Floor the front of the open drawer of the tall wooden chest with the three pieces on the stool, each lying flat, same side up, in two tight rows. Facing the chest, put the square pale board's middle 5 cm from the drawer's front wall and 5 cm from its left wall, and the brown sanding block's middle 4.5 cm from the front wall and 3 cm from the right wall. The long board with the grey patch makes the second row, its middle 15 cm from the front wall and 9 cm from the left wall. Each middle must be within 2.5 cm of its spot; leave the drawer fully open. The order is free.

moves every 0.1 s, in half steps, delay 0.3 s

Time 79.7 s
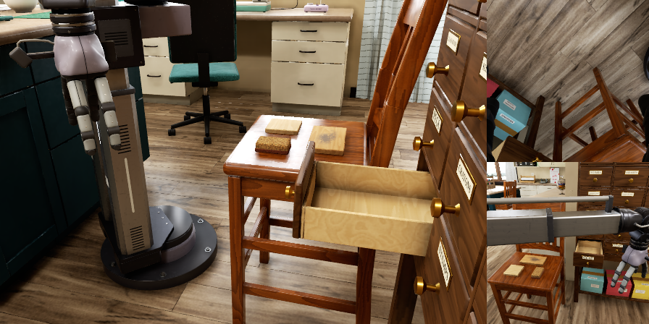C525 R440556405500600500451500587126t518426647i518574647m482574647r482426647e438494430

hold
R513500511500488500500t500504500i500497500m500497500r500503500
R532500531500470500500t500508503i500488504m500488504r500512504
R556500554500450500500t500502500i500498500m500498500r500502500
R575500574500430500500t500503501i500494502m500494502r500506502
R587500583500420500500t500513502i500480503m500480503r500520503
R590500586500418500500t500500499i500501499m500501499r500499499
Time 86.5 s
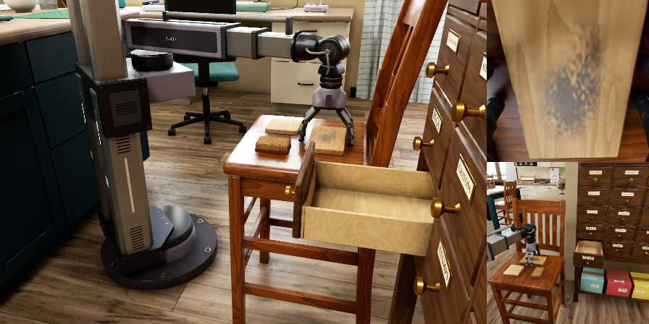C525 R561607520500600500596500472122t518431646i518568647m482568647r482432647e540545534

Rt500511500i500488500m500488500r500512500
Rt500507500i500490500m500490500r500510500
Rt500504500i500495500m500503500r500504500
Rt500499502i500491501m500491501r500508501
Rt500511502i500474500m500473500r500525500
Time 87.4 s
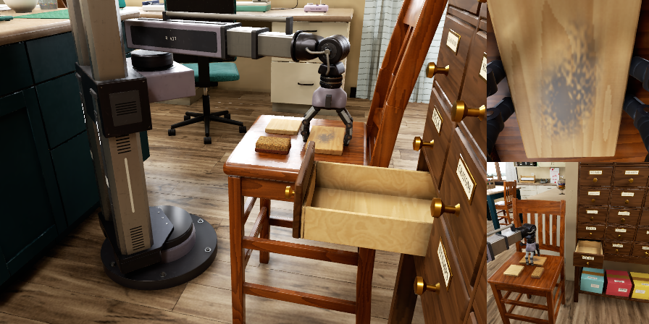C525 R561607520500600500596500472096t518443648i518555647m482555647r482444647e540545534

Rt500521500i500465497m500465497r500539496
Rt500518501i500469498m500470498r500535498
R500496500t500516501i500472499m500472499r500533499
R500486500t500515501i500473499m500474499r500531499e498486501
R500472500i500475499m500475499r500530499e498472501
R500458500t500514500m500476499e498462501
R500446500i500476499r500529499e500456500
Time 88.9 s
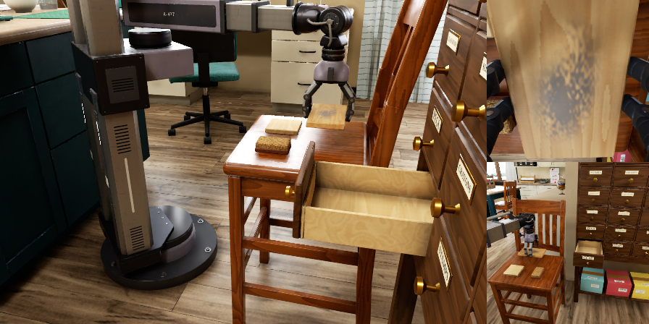C525 R561589520500600500596500472094t518443648i518554647m482554647r482444647e540527534

R500444500e500454500
R500452500e500456500
R500466500e498468501
hold
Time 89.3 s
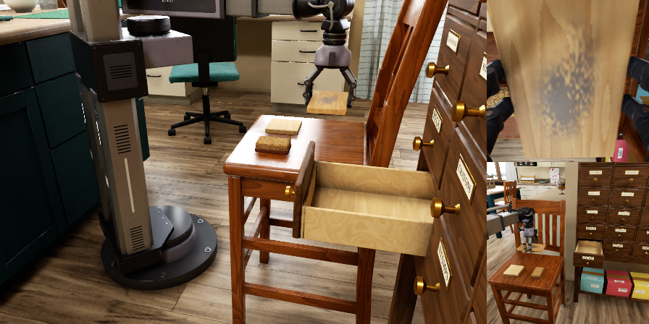C525 R561579520500600500596500472094t518443648i518554647m482554647r482444647e540517534

hold
R501502497
R503500476t500513501i500477500m500477500
R506500447
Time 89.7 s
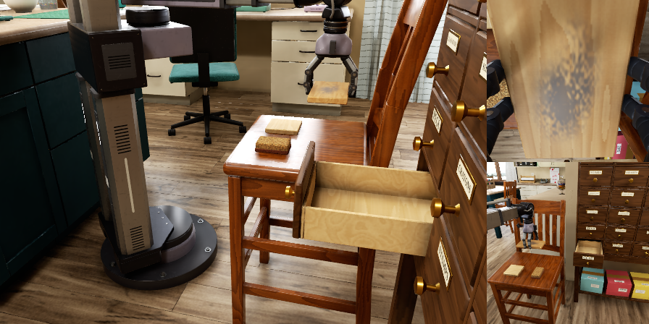C525 R561572520500600500596500472094t518443648i518554647m482554647r482444647e540510534

R502500418
R496500398
R487500389i500475499m500476499r500530499
R480500389
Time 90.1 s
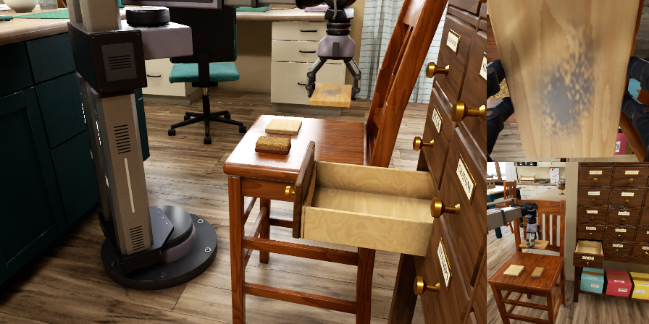C525 R562572512500600500596500472094t518443648i518554647m482554647r482444647e541511529

R474500390
R472500391
R474500391
R478500390
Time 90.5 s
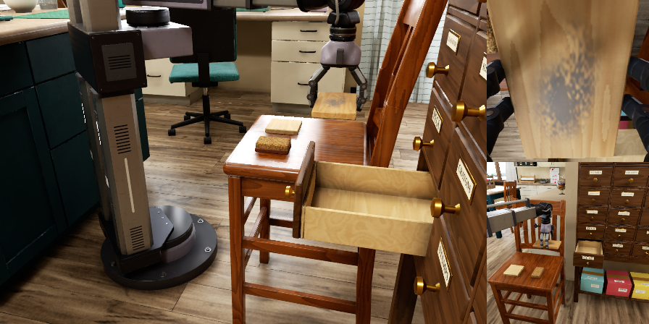C525 R559572489500600500596500472094t518443648i518554647m482554647r482444647e540511508

R484500389
R493500388
R508500390
R521500390
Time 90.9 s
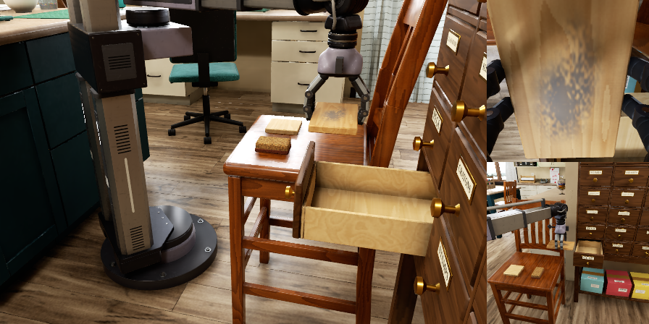C525 R553572465500600500596500472094t518443648i518554647m482554647r482444647e537511486

R532500402
R538500417
R534500444
R527500461
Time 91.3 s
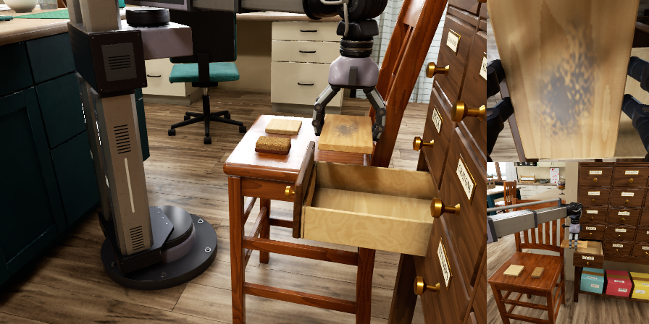C525 R556572441500600500596500472094t518443648i518554647m482554647r482444647e539511464

R515500481
hold
hold
hold
